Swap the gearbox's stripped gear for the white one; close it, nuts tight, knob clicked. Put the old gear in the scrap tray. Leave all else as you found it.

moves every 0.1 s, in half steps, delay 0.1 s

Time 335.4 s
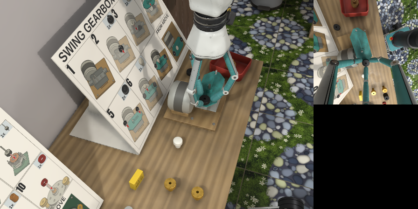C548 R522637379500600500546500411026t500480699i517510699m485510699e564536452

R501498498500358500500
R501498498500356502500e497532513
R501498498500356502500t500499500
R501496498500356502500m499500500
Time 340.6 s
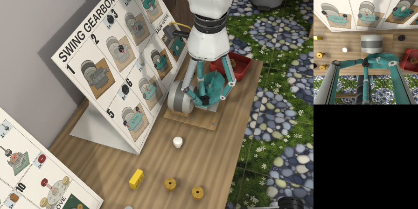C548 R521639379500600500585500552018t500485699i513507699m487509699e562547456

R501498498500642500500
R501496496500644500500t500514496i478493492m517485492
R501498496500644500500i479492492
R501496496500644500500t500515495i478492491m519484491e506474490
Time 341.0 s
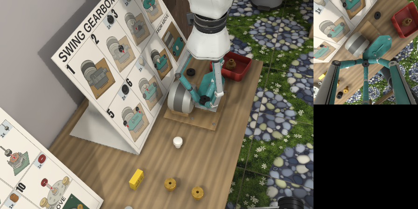C548 R522639379500600500597500474018t500485699i513508699m486508699e562543455

R501498496500644500500t500517494i475490489m522483489
R501498496500644500500i475490490
R499498496500640500500e507470488
R499496496500628500500m521484490
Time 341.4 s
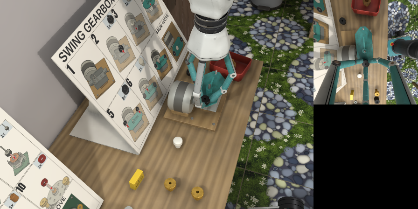C548 R522639379500600500548500412018t500485699i513507699m486508699e563539453

R499496496500608500500
R499498496500572500500
hold
hold
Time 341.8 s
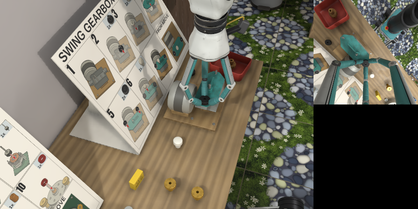C548 R522639379500600500493500400018t500485699i513507699m486508699e564534450

hold
hold
hold
R499496496500494502500t500509498i487495496m511492496
R499494496500484502500t500501500i500500501m500500501
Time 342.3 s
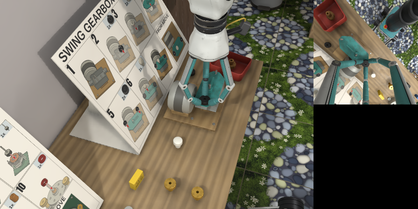C548 R522639379500600500490500401018t500485699i513507699m486508699e563534450

R499492496500462500500t500499500i501500500m499500500
R500490498500436500500t500499499i501501499m499501499
R500490498500406500500t500499499i501501499m498501499e504520516
R501492498500382500500t500498500i501501500m498502500
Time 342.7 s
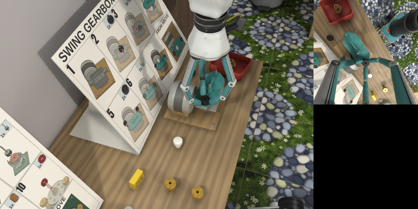C548 R522638379500600500513500401023t500482699i515509700m485509699e563535451

R501494498500366500500t500497500i503501500m497502500
R502496500500360500500i502501500
R501498498500356500500e497532515
R501498498502356501500i501501500
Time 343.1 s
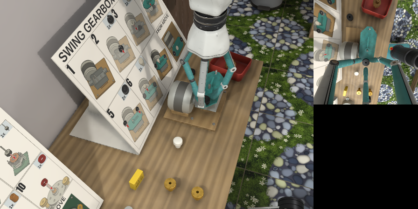C548 R522637379500600500577500436029t500479699i518510700m482511699e563540453

R501498498502356501500
R501498498500356500500t500499501
R501498498500356500500e499530513
R501498498500356500500
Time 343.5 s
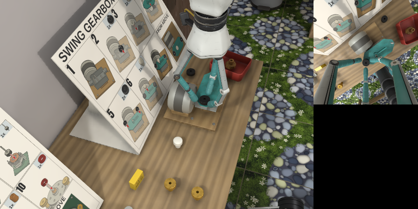C548 R521637379500600500599500512030t500478700i518511700m481511699e562544455

R501498498500356500500
R501498498500356500500e500524510
R501498498500356500500
R501498498500356500500
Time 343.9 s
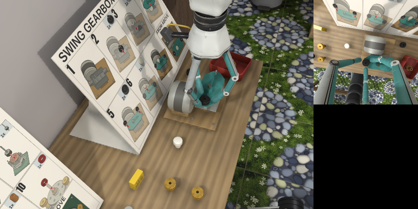C548 R521637379500600500559500581030t500478700i518511700m481511699e561549456

R501498498500356500500e500524510
R501498498500356500500
R501498498500356502500
R501498498500356500500e500524508
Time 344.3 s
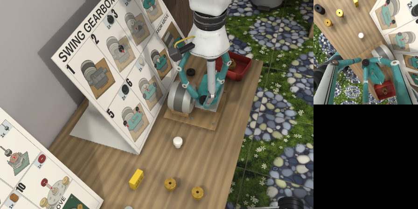C548 R522637379500600500482500598030t500478700i518511700m481511699e561552457

R501498498500356500500
R501498498502356500500e502516508
R501498498500356500500
R501498498500356500500
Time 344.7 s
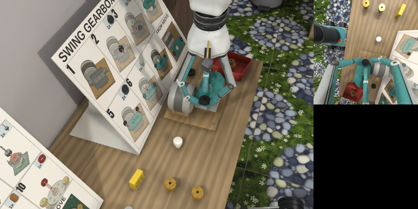C548 R522637379500600500416500554030t500478700i518511700m481511699e560555458

R501500498500356500500e501518506
R501498498500360500500
R501504498502374500500
R501508498500394500500
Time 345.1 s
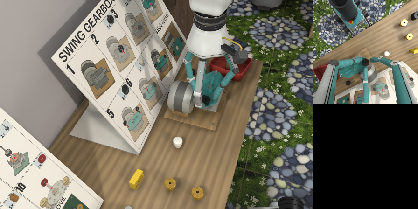C548 R522637379500600500403500477030t500478700i518511700m481511699e560558458

R501508498500428500500
R501504498
hold
hold
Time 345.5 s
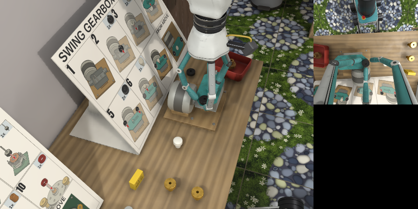C548 R522639379500600500419500441030t500478700i518511700m481511699e560561459

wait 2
R501498498500502502500t500506500i495497500m503498501
R501498498500504502500
R501498498500506500500t500506500m504498501
R501498498500506500500t500501500i499499500m505497500
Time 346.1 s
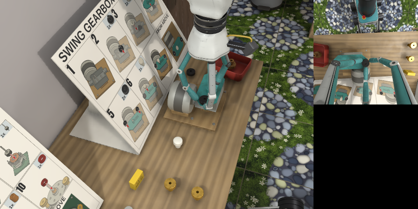C548 R522639379500600500419500441024t500482700i515509700m483510700e560561459

R500498498500510500500t500501499m505497499
R501498498500518500500m502499499
R501498498500538500500t500510497i490495497m508495497e504490499
R501498498500564500500t500516495i483491493m515491494
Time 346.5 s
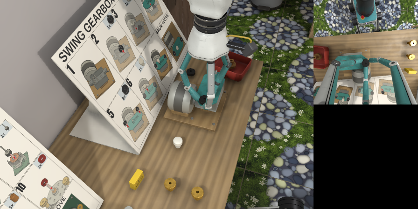C548 R521639379500600500416500446022t500482700i516509700m486508700e560561459

R501498498500596500500i482490493m516489493
R501498498500624500500i482491493
R501496498500642500500e507488503
R501496498500650500500
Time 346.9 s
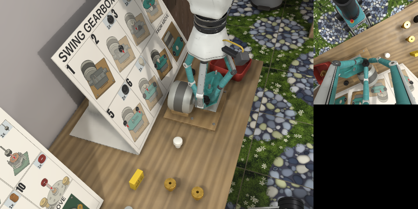C548 R522639379500600500401500490018t500484699i514508700m488508699e560559459

R501496498500654500500t500515495i481491493m516488493e505478497
R501496498500654500500t500517495i479489492m518486492
R501496496500654502500t500518494i477488491m520485491
R501498496500654502500t500519493i477487490m521484490e506484501
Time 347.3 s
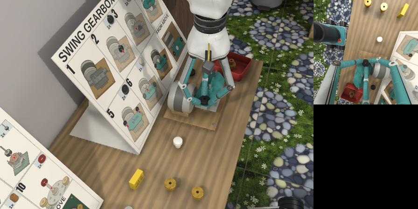C548 R522639379500600500427500569018t500484699i514508700m488508699e560556458

R500498498500654500500
R500496498500654500500i478486490e508478498
R500496498500654500500
R500496498500654500500
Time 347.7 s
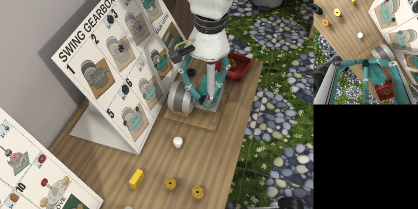C548 R522639379500600500505500600018t500485699i513509699m487508699e561553457

R500496498500656502500e508480498
R500496498500656502500
R500496498500654502500e510474498
R500498498500654500500
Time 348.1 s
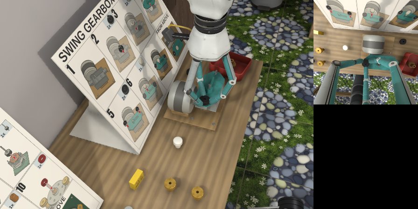C548 R522639379500600500580500560018t500485699i513509699m487508699e561549456

R500496498500654500500e509470494
R500496498500654500500
R500496498500654500500
R500496498500656500500t500518494i478484490m521483490e509474494
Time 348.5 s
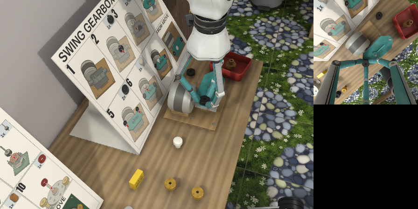C548 R522639379500600500597500477018t500485699i513509699m488509699e562544455

R500496498500656500500
R500498498500652502500
R501496498500636502500e507472488
R501496498500614500500
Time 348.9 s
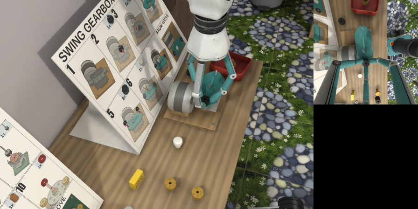C548 R522639379500600500545500411018t500485699i514508700m488508699e563540453

R500496498500576500500
R500496500500542500500t500516495i480488491m516484492
Rt500513496i483490493m513486493
Rt500514496i482489492m514485493
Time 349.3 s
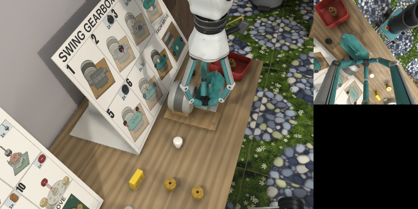C548 R522639379500600500496500400018t500484699i514508700m488508699e563536451

Rt500516495i480487491m516484492
Rt500518494i478486490m519483491
R501496498500496500500t500509497i488493496m510491496
R501496498500490500500t500499500i500500501m500500501
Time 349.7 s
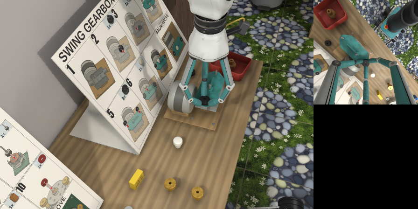C548 R522639379500600500493500400018t500484699i514508700m488508699e563536451

R501494498500474500500i501501500m499500500
R502490500500452500500t500499500i501501500m499501500
R501488498502422500500t500498500i501501499m498501499
R501490498502394500500t500497499i502501499m498501499e501518514
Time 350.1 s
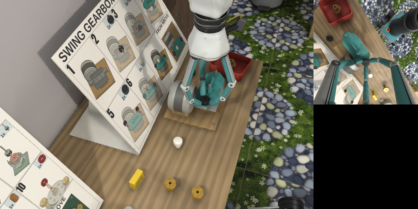C548 R522638379500600500510500401023t500482700i516510700m486509700e563537452

R501494498502372500500t500496499i504501499m496502499e499522513
R501498498500362500500t500497500i503501500
R501498498500358500500m497501500
R501498498500358500500e497532513
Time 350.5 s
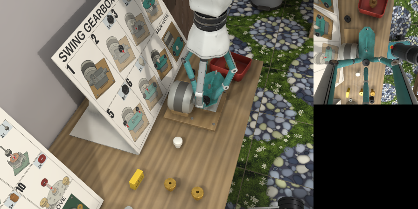C548 R521637379500600500572500431031t500478699i519511699m482511699e563540454

R501498498500358500500
R501498498500358500500
R501498498500358500500e498526511
R501498498500358500500
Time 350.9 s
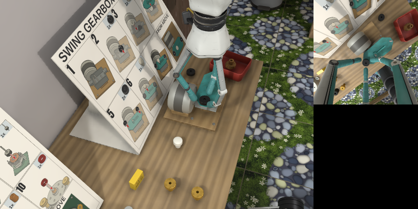C548 R522637379500600500600500504031t500478699i519511700m481511699e562545455

R501496498500356502500
R501498498500356502500e501528512
R501498498500356502500
R501498498502358500500e500520510
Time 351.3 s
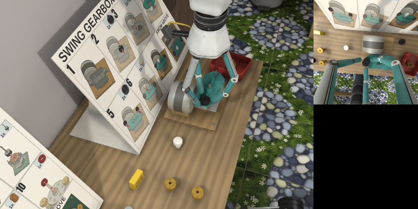C548 R521637379500600500566500576031t500478699i519511700m481511699e561549457

R501498498502358500500
R501498498502358500500
R501498498500356500500e500524508
R501498498500356500500
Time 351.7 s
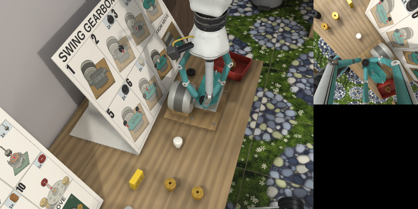C548 R521637379500600500491500600031t500478699i519511700m481511699e561553457

R503498497500356500500e501518506
R501498498500358500500
R501498498500358500500
R501498498502358500500e499522506
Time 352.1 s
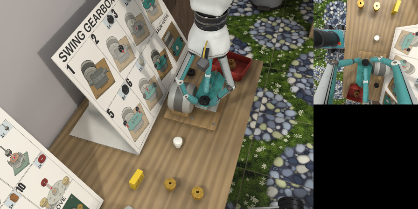C548 R522637379500600500421500562031t500478699i519511700m481511699e560556458

R501498498502356500500
R501498498502356500500e501512504
R501500496500366500500
R501506498500382500500
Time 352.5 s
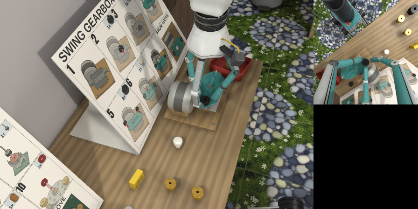C548 R521637379500600500401500486031t500478699i519511700m481511699e560559458

R501508498500412500500
R501506498502446500500
hold
hold
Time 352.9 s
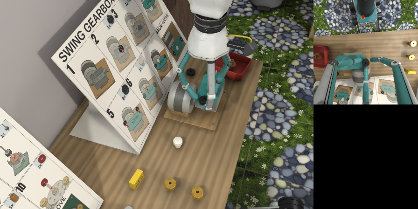C548 R521639379500600500418500442031t500478699i519511700m481511699e560561459

hold
hold
R501498498500502500500t500503500i497498500m502499500
R501498498500504500500t500505500i496497500m503498500
R501498498500506500500t500505500i495497500m503498500
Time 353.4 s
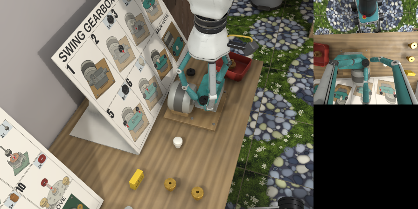C548 R522639379500600500420500441030t500478699i519511700m482511699e559561459

R501498498500508500500t500505500i495497500m503498500
R501498498500510500500t500505500i495497500m503498500
R501498498500518500500t500499500i500500499m503498501
R501498498500538500500t500502499i497498499m501499500
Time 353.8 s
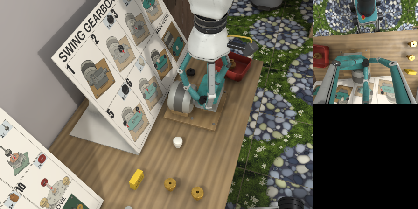C548 R522639379500600500417500444021t500483700i515508700m485509699e559561459

R501498498500564500500t500509496i488493495m509494496e508494506
R501498498500596500500t500517494i479489492m517489492
R501498498500624500500t500515495i481490493m516489493e506484501
R501498498500642500500
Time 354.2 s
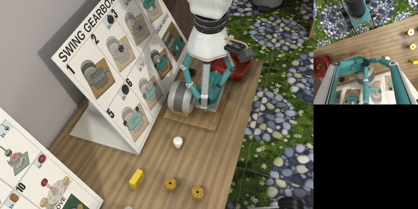C548 R522639379500600500404500472019t500484699i514508699m487509699e559560459

R501498498500650502500i483490493
R501498498500654502500t500516495i481488492m517487492e509484504
R501498498500654500500t500518494i479487491m519486491
R501498498500654500500t500520493i476486489m522485490e509480502
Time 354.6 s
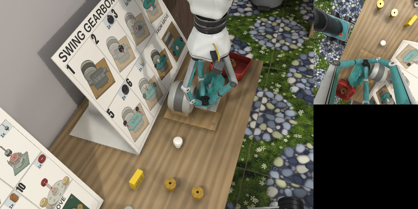C548 R522639379500600500414500551018t500484699i513508699m487509699e560558458

R501498498500654500500m521485490
R501496498500654500500i477485490m521484490
R501496498500654500500e508482498
R501496498500654502500
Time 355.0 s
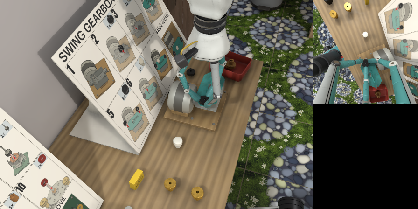C548 R522639379500600500484500599018t500485699i512508699m487509699e560554458

R501498498500654502500
R501498498500654500500e507478496
R500498498500656500500
R500496498500656500500
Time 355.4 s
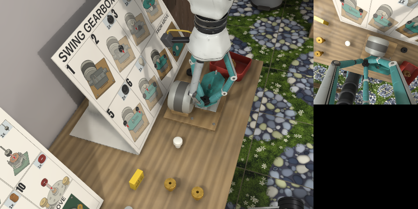C548 R522639379500600500565500576018t500485699i512508699m487508699e561551457

R500496498500652500500e507478494
R500498498500642500500
R500498498500626500500
R500496498500592502500i478484490m521482490
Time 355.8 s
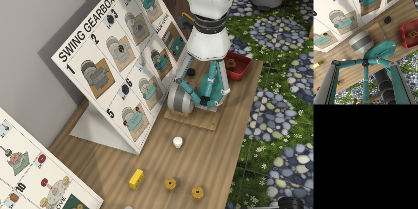C548 R522639379500600500600500501018t500485699i513508699m487509699e562547456

R500496498500562502500
R500496498500538500500
R500498498500530500500i475486489
R500498500502526500500
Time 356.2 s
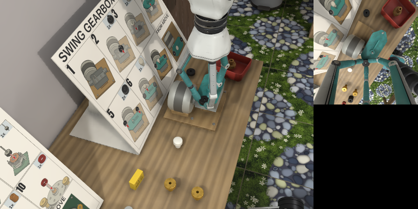C548 R522639379500600500591500458018t500485699i515506699m488509699e562545455

R502498500502524500500
R502498500500524500500
R501498498500494500500t500518494i473488489m520484490
hold
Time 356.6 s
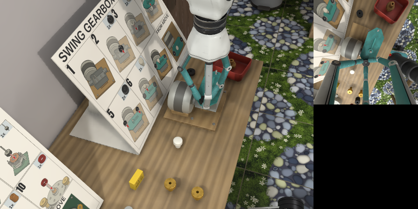C548 R521639379500600500584500446018t500485699i515506700m488507699e562545455

hold
hold
hold
Rt500511496i484492494m513491494
